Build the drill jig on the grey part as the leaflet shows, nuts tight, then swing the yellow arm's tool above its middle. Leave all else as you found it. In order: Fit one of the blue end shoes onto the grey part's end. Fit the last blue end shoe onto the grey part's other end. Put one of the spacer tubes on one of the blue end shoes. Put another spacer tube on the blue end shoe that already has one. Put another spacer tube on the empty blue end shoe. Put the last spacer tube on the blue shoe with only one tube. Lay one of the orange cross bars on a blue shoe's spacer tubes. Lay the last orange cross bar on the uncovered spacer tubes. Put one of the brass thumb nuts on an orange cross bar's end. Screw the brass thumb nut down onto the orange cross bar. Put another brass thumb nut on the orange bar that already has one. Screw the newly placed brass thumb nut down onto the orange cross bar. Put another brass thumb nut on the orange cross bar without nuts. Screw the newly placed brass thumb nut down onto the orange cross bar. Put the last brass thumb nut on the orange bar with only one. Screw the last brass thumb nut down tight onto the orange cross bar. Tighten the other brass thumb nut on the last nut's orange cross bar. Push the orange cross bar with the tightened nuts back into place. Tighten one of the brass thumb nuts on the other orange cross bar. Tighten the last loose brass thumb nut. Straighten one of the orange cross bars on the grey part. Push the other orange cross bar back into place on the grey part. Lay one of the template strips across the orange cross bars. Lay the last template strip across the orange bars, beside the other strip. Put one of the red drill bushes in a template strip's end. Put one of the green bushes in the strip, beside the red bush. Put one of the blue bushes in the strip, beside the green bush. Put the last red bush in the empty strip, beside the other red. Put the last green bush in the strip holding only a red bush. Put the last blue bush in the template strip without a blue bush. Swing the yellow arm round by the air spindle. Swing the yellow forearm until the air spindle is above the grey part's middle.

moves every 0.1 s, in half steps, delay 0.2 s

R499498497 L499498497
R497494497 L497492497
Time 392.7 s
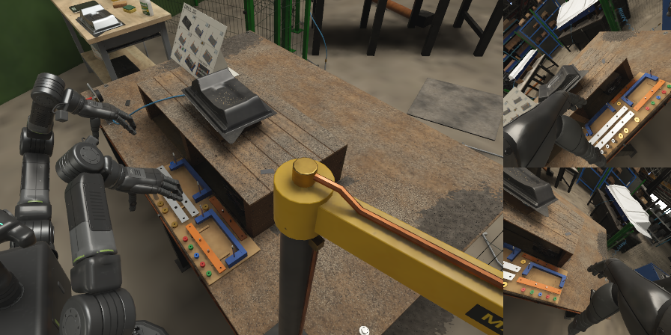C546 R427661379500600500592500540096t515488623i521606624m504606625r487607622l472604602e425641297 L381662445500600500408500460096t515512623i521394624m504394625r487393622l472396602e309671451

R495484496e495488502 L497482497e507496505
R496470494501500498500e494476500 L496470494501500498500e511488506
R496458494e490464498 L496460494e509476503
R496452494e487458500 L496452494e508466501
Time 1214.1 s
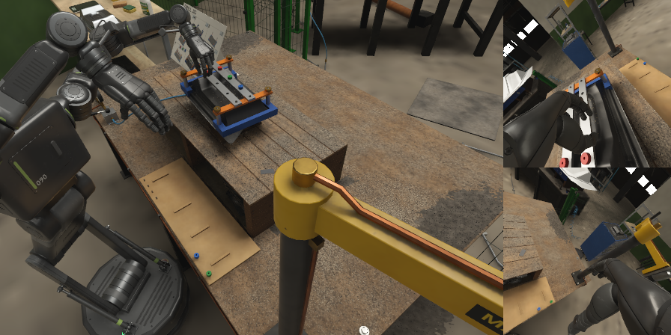C546 R431612399500600500594500466096t515488623i521606624m504606625r487607622l472604602e367593345 L441666536503600495432506573031t515476624i524430625m506430625r490460566l478461559e350632551

L489524387500498500500
L489528387
L488526389500498500500
L490528385
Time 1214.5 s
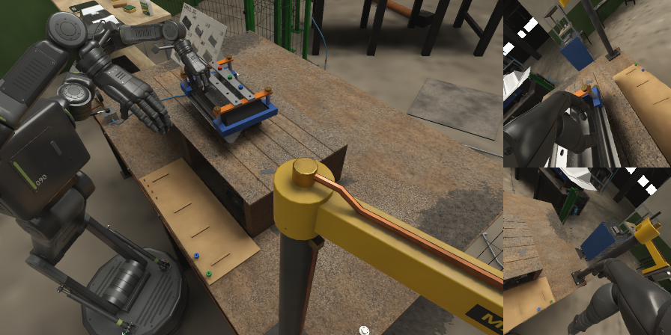C546 R431613399499600500594500466096t515488623i521606624m504606625r487607622l472604602e367593345 L438672514502600495431505572031t515476624i524430625m506430625r490460566l478461559e347630551

L493530388500498500500
L495536387
L497538392
L505550395502500501500
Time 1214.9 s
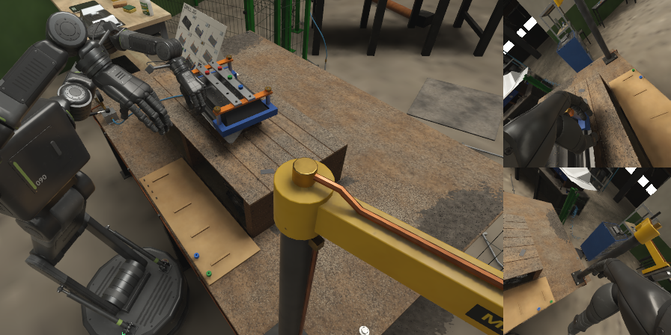C546 R431613399500600500594500466096t515488623i521606624m504606625r487607622l472604602e367593345 L437678491502600496430504571031t515476624i524430625m506430625r490460566l478461559e353629550

L510560404502502501500
L513570407501502503500
L513570409
L512568411502500501500
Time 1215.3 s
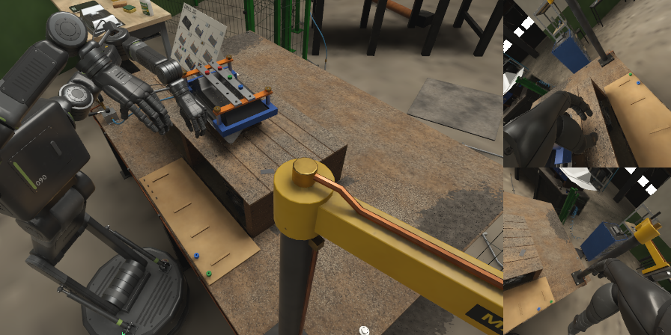C546 R431613399500600500594500466096t515488623i521606624m504606625r487607622l472604602e367593345 L438691471501600497431503572031t515476624i524430625m506430625r490460566l478461559e370639548

L508568409503500499500
L507568407
L507566407501498498500
L507564407
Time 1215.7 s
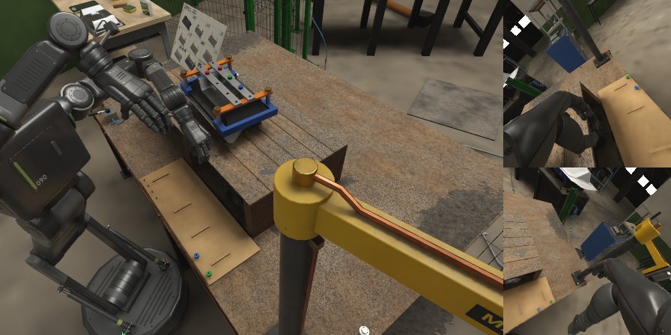C546 R431613399500600500594500466096t515488623i521606624m504606625r487607622l472604602e367593345 L440705453500600498431502572031t515476624i524430625m506430625r490460566l478461559e387657540

L505564406503498499500
L505562406
L506562404502498501500
L507560402500498500500
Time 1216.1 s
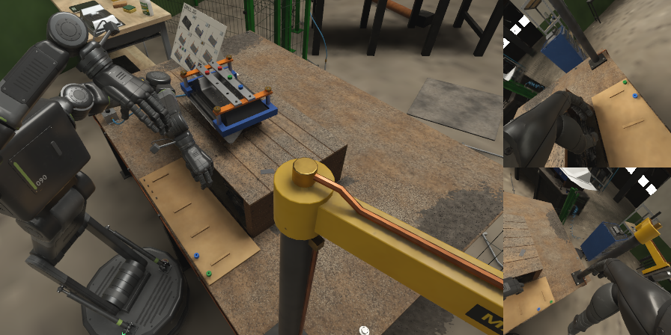C546 R431613399499600500594500466096t515488623i521606624m504606625r487607622l472604602e367593346 L442718434500600499430501571031t515476624i524430625m506430625r490460566l478461559e399675526

L505560401501496498500
L505558401
L507558402501498498500
L507558402500498500500
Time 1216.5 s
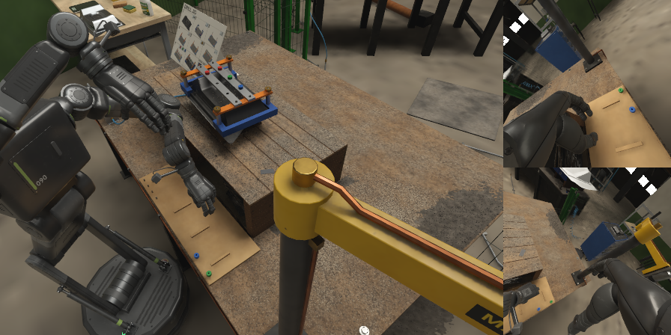C546 R432613399499600500594500466096t515488623i521606624m504606625r487607622l472604602e367593346 L444731414500600500428500570031t515476624i524430625m506430625r490460566l478461559e405689507

L506558404500496500500e512536406
L506560404
L507564407501496498500
L506570410
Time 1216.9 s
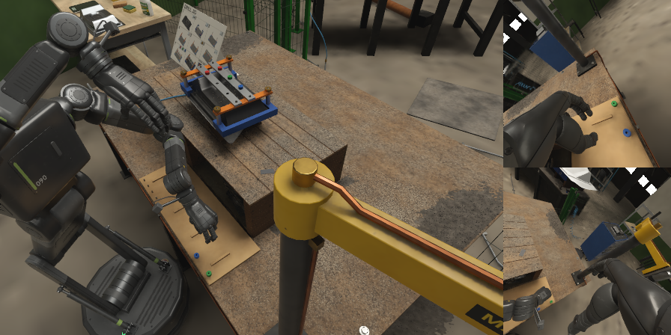C546 R432613399499600500594500466096t515488623i521606624m504606625r487607622l472604602e367593346 L445744395499600500427499569031t515476624i524430625m506430625r490460566l478461559e407697488

L506570421499496497500
L504566444
L501552468
L500530489
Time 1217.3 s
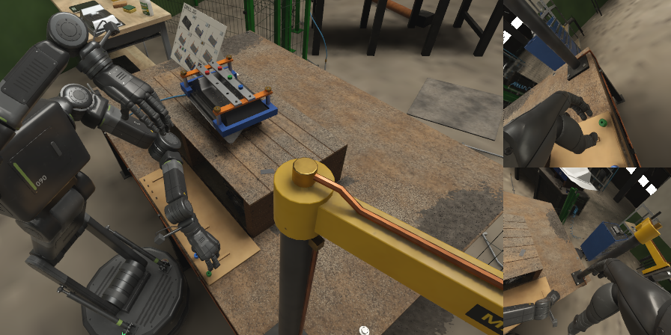C546 R431613399499600500594500466096t515488623i521606624m504606625r487607622l472604602e367593346 L447758379500600501426499567031t515476624i524430625m506430625r490460566l478461559e405703470

hold
hold
hold
hold
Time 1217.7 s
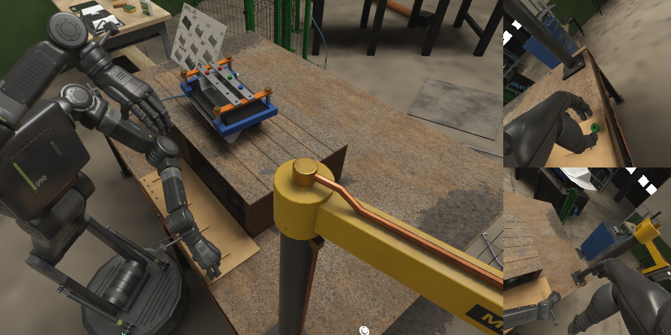C546 R431613399499600500594500466096t515488623i521606624m504606625r487607622l472604602e367593346 L447762377500600500426500567031t515476624i524430625m506430625r490460566l478461559e404704468

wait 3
L497496501
hold
hold
L499500502
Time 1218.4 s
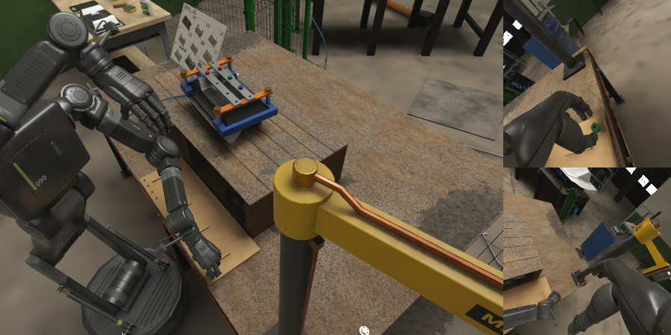C546 R431613399499600500594500466096t515488623i521606624m504606625r487607622l472604602e367593346 L447762377500600500426500567031t515476624i524430625m506430625r490460566l478461559e404704468

L499508502
L500518500
L498522499
L496522499
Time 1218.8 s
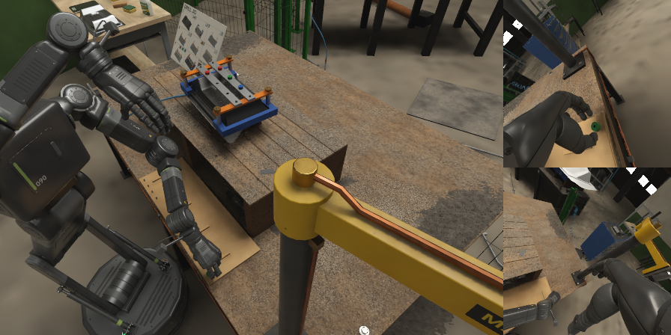C546 R431613399499600500594500466096t515488623i521606624m504606625r487607622l472604602e367593346 L447764378500600500426500567031t515476624i524430625m506430625r490460566l478461559e403704468

hold
L496504499500500500500
hold
hold
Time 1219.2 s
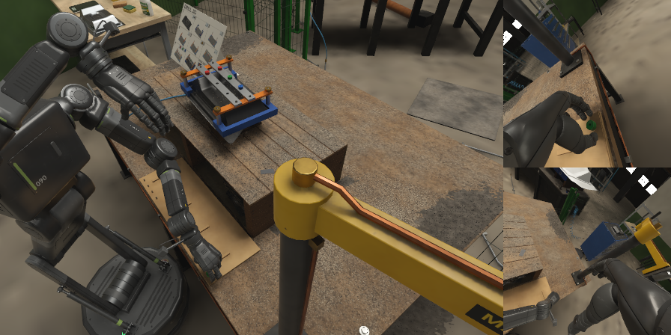C546 R431613399499600500594500466096t515488623i521606624m504606625r487607622l472604602e367593346 L447767378500600500426500567031t515476624i524430625m506430625r490460566l478461559e402705467

Lt500496500i500505500m500505500
hold
Lt500496500i500505500m500505500
Lt500496500i500505500m500505500
Lt500496500i500505500m500505500
Lt500496500i500505500m500505500
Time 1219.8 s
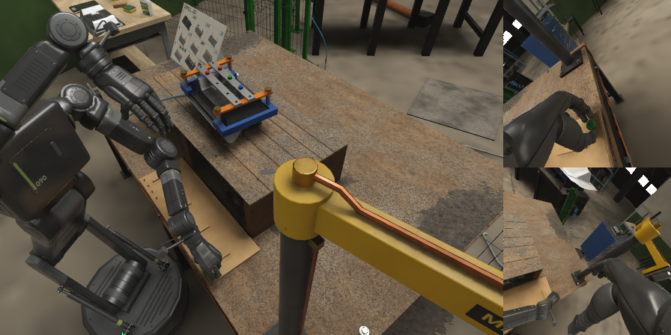C546 R431613399499600500594500466096t515488623i521606624m504606625r487607622l472604602e367593346 L447767377500600500426500567020t515471624i524436625m506437625r490460566l478461559e402705467

Lt500496500i500505500m500505500
Lt499498500i500505500m500505500
Lt500498499i499502499m500501499
Lt501491497i499503498m500503498r500499499l501500499
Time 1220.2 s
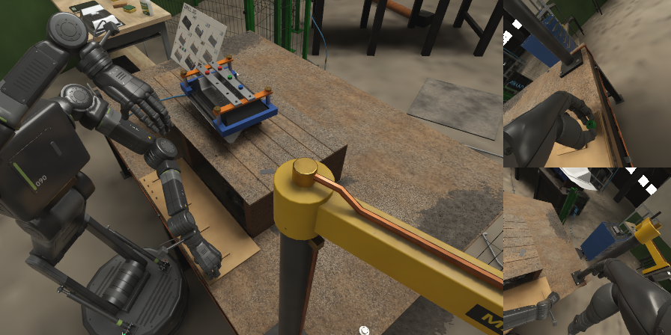C546 R431613399499600500594500466096t515488623i521606624m504606625r487607622l472604602e367593346 L447767377500600500426500567012t515469625i524442626m506442626r490460566l478461559e402705467

Lt502484495i498505498m500505497r500500497l501500497
Lt502484495i498507498m500506497
Lm500507497r500500497l500500497
Li499509497r500500497
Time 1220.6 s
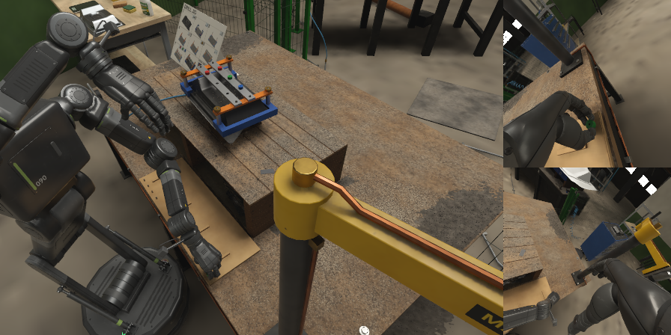C546 R431613399499600500594500466096t515488623i521606624m504606625r487607622l472604602e367593346 L447767377500600500426500567010t515466624i524441626m506442625r490460563l479461557e402705467

Lr500500497l500499498
Lr500500497l501499498
hold
L498496499r500499497l500499498
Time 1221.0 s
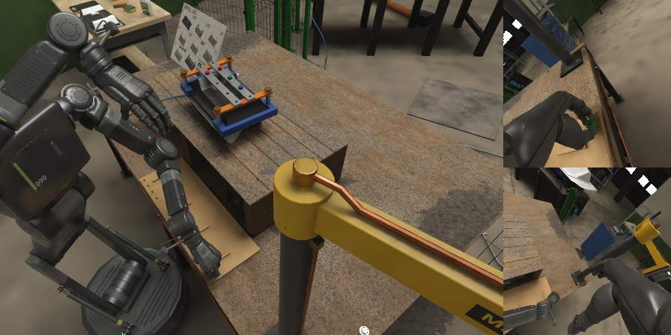C546 R431613399499600500594500466096t515488623i521606624m504606625r487607622l472604602e367593346 L447767377500600500426500567010t515467624i525442625m507442625r490460559l479460554e402705467

L500490500
L500484500
L498476499r499499499l500499499
L497470501e512488509
L497460514500502500500
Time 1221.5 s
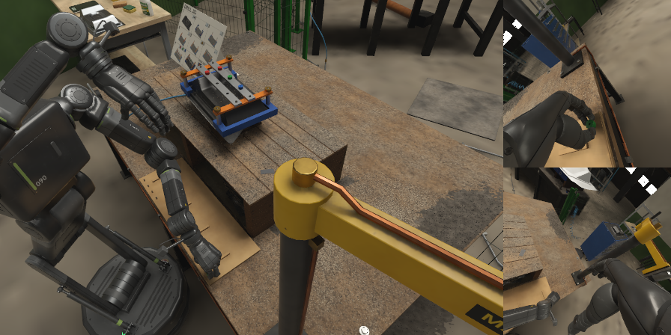C546 R431613399499600500594500466096t515488623i521606624m504606625r487607622l472604602e367593346 L447765377500600500426500567010t515467624i525442625m507442625r490459557l479459552e403705468

L494450532500504500500r500498499
L492436557500506500500
L489428575501510503500
L489426588501512503500
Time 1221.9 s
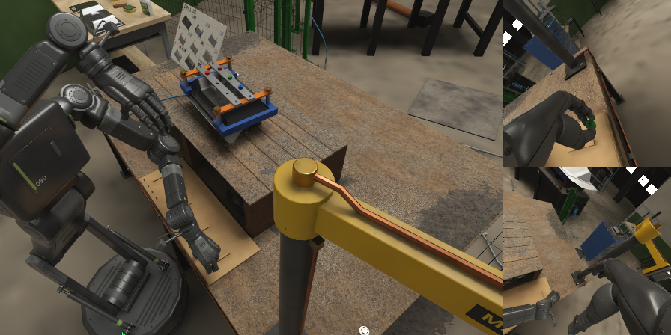C546 R431613399499600500594500466096t515488623i521606624m504606625r487607622l472604602e367593346 L446757382500600500427500568010t515466624i525442625m507442625r490457556l478458551e405702476

L488428589500512500500
L487434591500510500500
L487434591502510501500e499448596
L487434593501512503500
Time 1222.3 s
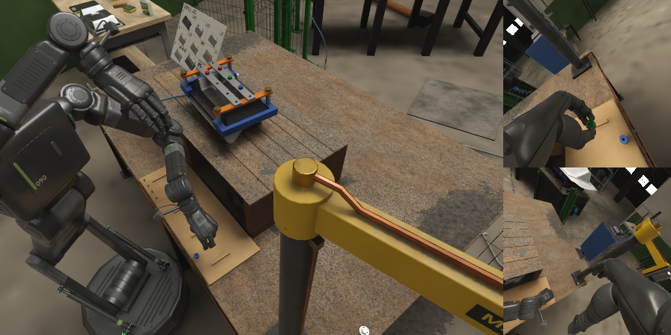C546 R431613399499600500594500466096t515488623i521606624m504606625r487607622l472604602e367593346 L445742399500600500432500573010t515466624i525442625m507442625r490457556l478458551e407695495

L487434591499512502500
L487436591499510502500
L487434591500508500500
L488432594502506501500
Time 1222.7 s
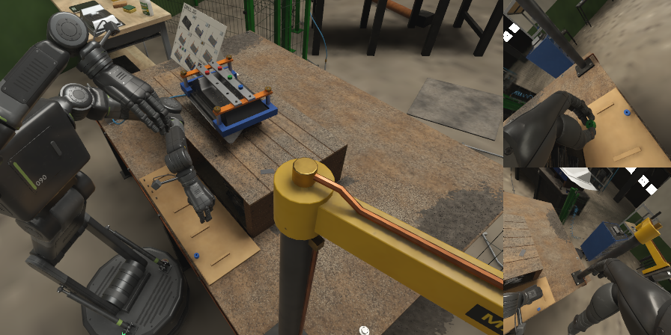C546 R432613399499600500594500466096t515488623i521606624m504606625r487607622l472604602e367593346 L442730418500600500438500578010t515466624i525442625m507442625r490457556l478458551e404683514

L489432592502506501500
L488430589
L489428588
L489426586
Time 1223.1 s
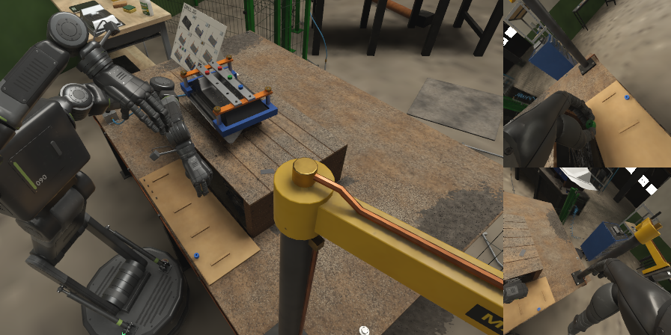C546 R431613399499600500594500466096t515488623i521606624m504606625r487607622l472604602e367593345 L440716437500600500441500581010t515466624i525442625m507442625r490457556l478458551e396669531

L490424584
L488422583499502502500
L489422581
L492424585500504500500
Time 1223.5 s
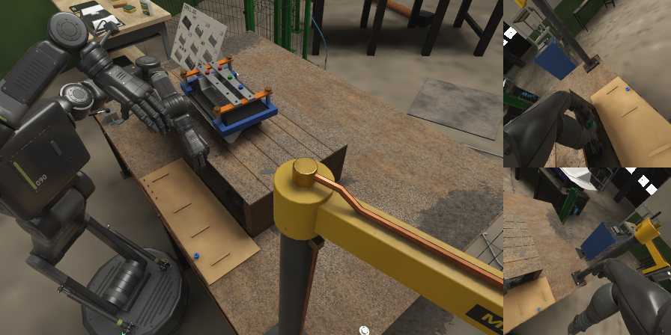C546 R431613399499600500594500466096t515488623i521606624m504606625r487607622l472604602e367593345 L438702455500600500442500581010t515466624i525442625m507442625r490457556l478458551e384652543

L496426586500504500500
L499428587500504500500e430446521
L501432588501506503500
L507438590
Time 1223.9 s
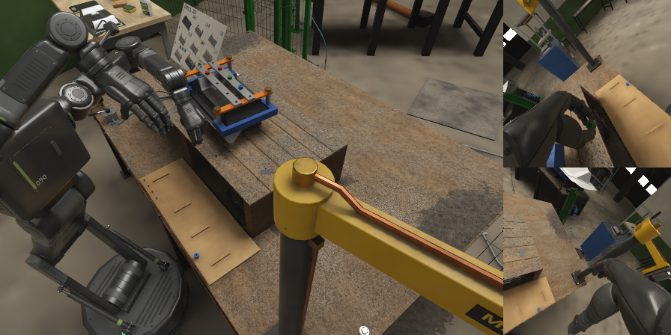C546 R431613399499600500594500466096t515488623i521606624m504606625r487607622l472604602e367593345 L437687472500600500444500583010t515466624i525442625m507442625r490457556l478458551e369638549

L512442594500504500500
L517448598500504500500
L521452599
L528458598
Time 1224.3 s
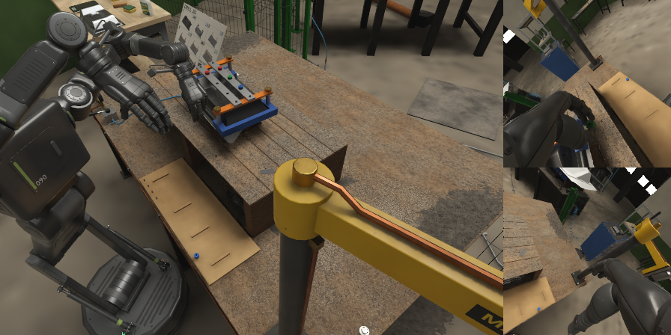C546 R431613399500600500594500466096t515488623i521606624m504606625r487607622l472604602e367593345 L439674492500600500446500584010t515466624i525442625m507442625r490457556l478458551e360633550

L531464599
L536470599t503486496m499507497
L537476601
L541484603
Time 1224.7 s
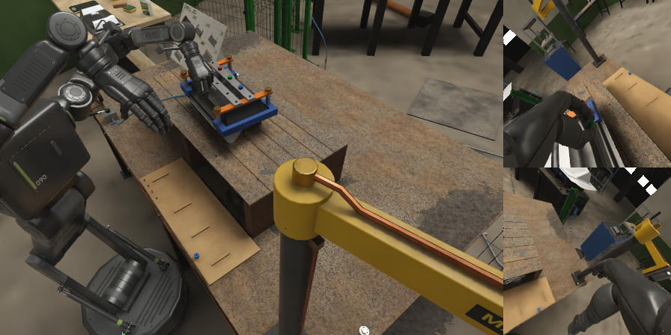C546 R431613399500600500594500466096t515488623i521606624m504606625r487607622l472604602e367593345 L445666512500600500447500585010t515466624i525442625m507442625r490457556l478458551e362635550

L540492598
L531508576
L520520548
L511516521
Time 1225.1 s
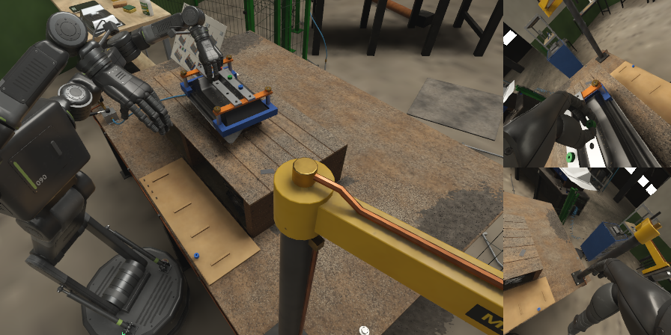C546 R431613399500600500594500466096t515488623i521606624m504606625r487607622l472604602e367593345 L453664533500600499447501585009t516466624i525442625m506444625r490457556l478458551e372640548

L502506505
hold
hold
hold
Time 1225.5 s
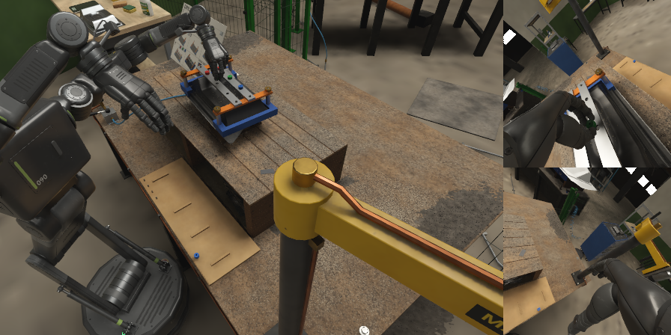C546 R431613399500600500594500466096t515488623i521606624m504606625r487607622l472604602e367593345 L455667538500600500447500585009t516467624i525442625m506444625r490457556l478458551e374642547

Lt501486496i497509497m500505498
hold
hold
L498496495
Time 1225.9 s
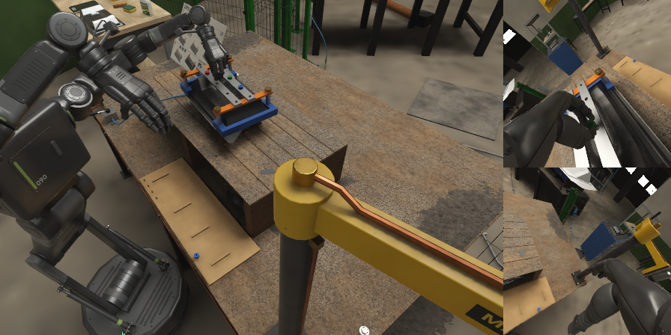C546 R431613399499600500594500466096t515488623i521606624m504606625r487607622l472604602e367593345 L455667538500600500447500585009t516466624i524441626m506443625r490457556l478458551e374642547

hold
hold
hold
L498498499
L500502500496498499500
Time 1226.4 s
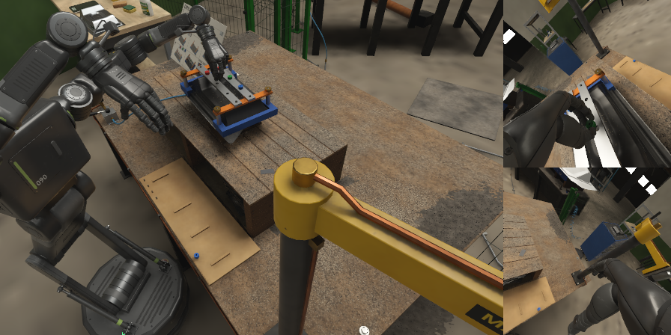C546 R431613399500600500594500466096t515488623i521606624m504606625r487607622l472604602e367593345 L455667537500600500447500585009t516466624i523441626m506443625r490457556l478458551e374642547

L499508502494498498500
L499510502493500497500t500486495i499510496
L497508501493500497500
L497508501494500498500
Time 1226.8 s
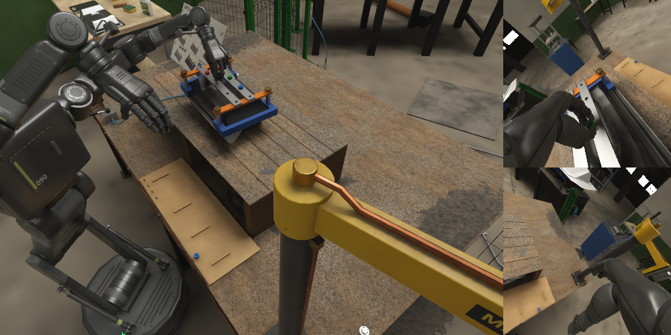C546 R431613399500600500594500466096t515488623i521606624m504606625r487607622l472604602e367593345 L455669538501600497447503585009t516466624i524441626m506443625r490457556l478458551e373641548

L498508499
L499510497
L499510497
L499510497
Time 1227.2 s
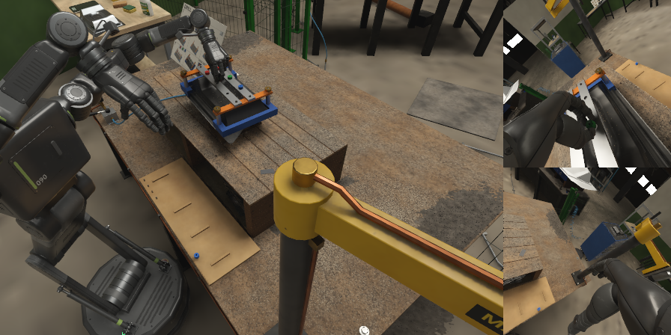C546 R431613399500600500594500466096t515488623i521606624m504606625r487607622l472604602e367593345 L455671538501600494447506584009t515467624i525442625m506443625r490457556l478458551e371640548

hold
hold
Lt502487496i498507498m500505498
Lt501494499i499503499m500502499
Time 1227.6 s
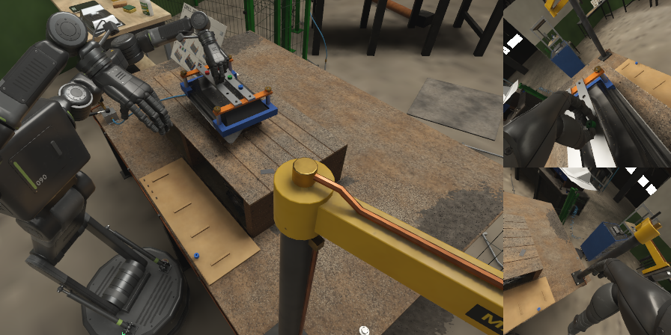C546 R431613399500600500594500466096t515488623i521606624m504606625r487607622l472604602e367593345 L455672538501600494447506584009t515467624i525442625m506443625r490457556l478458551e371640548

Lt500501500i500500499m500500499
Lt500501500i500499500m500499500
Lt500502500i500499500m500498500
Lt500502500i500498500m500498500
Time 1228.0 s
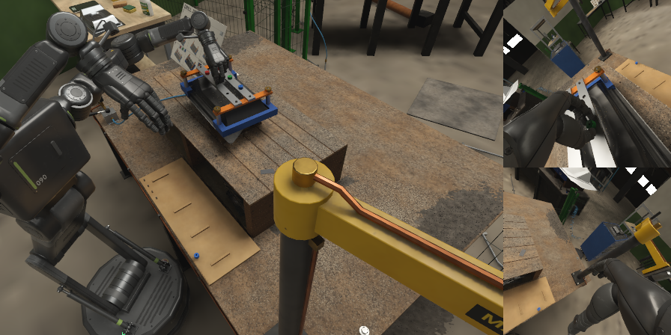C546 R431613399500600500594500466096t515488623i521606624m504606625r487607622l472604602e367593345 L455672538501600494447506584012t515468624i525441625m506442625r490457556l478458551e371640548

Lt500504500i500497500m500496500
Lt500511500i499490500m500490500r500502503l500502503
Lt500512500r500503504l500501503
Lt500511500r500502507l501502505
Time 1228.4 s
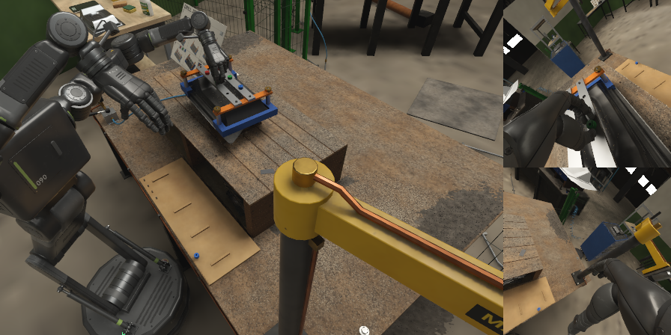C546 R431613399500600500594500466096t515488623i521606624m504606625r487607622l472604602e367593345 L455672538501600494447506584021t515472624i525436625m506436625r490458557l478458552e371640548

Li500499500l500500503
Lr500501503l500500503
Lr500500502l500500502
L498496499t501501501r500500502
